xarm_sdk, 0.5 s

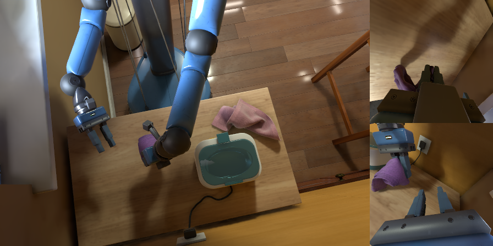R 508 -237 312, 92 28 -26, 38 -74 55, 32. L 576 -114 268, 5 -47 -88, 20 -86 47, 11. Base. Camera 678 -6 1151, -23 4 -97, 20 98 0
right.set_servo_cartesian([508.0, -237.0, 311.8, 115.6, -52.4, 86.0])
right.set_gripper_position(286)
left.set_servo_cartesian([575.7, -114.1, 267.6, 152.1, 2.8, 11.4])
left.set_gripper_position(99)
base.move(0.0, 0.0, 0.0)

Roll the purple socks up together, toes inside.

right.set_servo_cartesian([508.0, -237.1, 311.8, 115.5, -52.3, 85.9])
left.set_servo_cartesian([506.6, -43.7, 259.1, 159.6, -2.9, 5.2])
left.set_gripper_position(52)
base.move(0.0, 0.1, 0.0)
